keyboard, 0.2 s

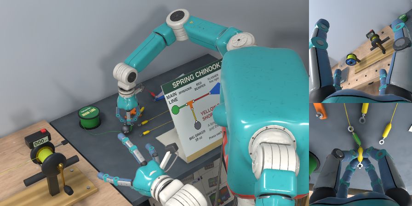R -131 1200 1604, 0 100 0, 9 0 -100, 8, tips 0 -11 122, 11 0 122, 0 11 122, -12 0 122. L -89 827 941, -64 7 76, 76 -5 64, 126, tips 0 73 123, 73 0 123, 0 -73 123, -73 0 123. Base. Camera 1258, -1 57 82, 100 3 0

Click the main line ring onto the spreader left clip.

R> d2 r12 w9 x8
